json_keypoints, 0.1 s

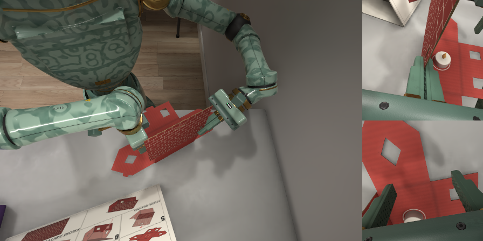R 459 62 49, 1 -1 -100, -98 -18 0, 78. L 517 249 105, 18 -84 -51, -98 -18 -6, 1. Base. Camera 664 85 632, -34 21 -92, 36 93 8
{"right": {"points": [458.1, 62.5, 169.1, 506.9, 70.8, 49.3, 410.6, 52.7, 48.9]}, "left": {"points": [494.4, 349.5, 166.3, 506.4, 246.7, 104.7, 526.8, 250.5, 105.9]}, "base": [0.0, 0.0, 0.000]}

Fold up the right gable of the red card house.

{"right": {"points": [489.2, 22.9, 165.5, 528.6, 28.5, 45.9, 453.0, 14.3, 45.1]}, "left": {"points": [494.6, 350.4, 162.4, 507.2, 247.0, 102.0, 527.0, 250.7, 103.2]}}
